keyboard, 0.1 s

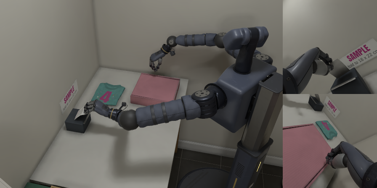R 97 1127 1642, 0 100 0, -99 0 -14, 0, tips 15 42 124, 22 51 126, 4 50 125, -12 51 121, -28 53 109. L -302 1116 1236, -88 44 20, 43 90 -10, 0, tips 15 -42 123, 21 -53 125, 4 -52 125, -12 -47 120, -27 -50 110. Base. Camera 1264, 0 63 77, 100 0 0

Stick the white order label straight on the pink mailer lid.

L> d6 r9 w2
